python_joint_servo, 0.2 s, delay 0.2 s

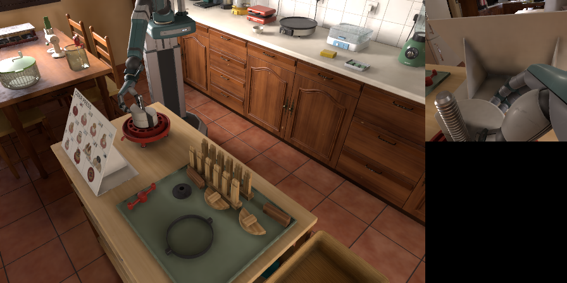R joints 32 71 58 -6 60, 782 -403 983, 71 18 -69, 25 -97 0, 35, tips 16 21 124, 21 73 125, 4 69 125. Torso joints 748. Base. Camera 1999 -553 1715, -71 32 -63, 43 90 -2
arm.servo_j([0.554, 1.233, 1.017, -0.100, 1.055])
arm.gripper.move(0.035)
arm.move_thumb(0.016, 0.021, 0.124)
arm.move_index(0.021, 0.073, 0.125)
arm.move_middle(0.004, 0.069, 0.125)
torso.move(0.748)
base.move(0.000, 0.000, 0.000)

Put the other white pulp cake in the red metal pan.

arm.servo_j([0.553, 1.239, 1.012, -0.098, 1.055])
arm.gripper.move(0.020)
arm.move_thumb(0.018, 0.048, 0.116)
arm.move_index(0.020, 0.053, 0.120)
arm.move_middle(0.004, 0.059, 0.121)
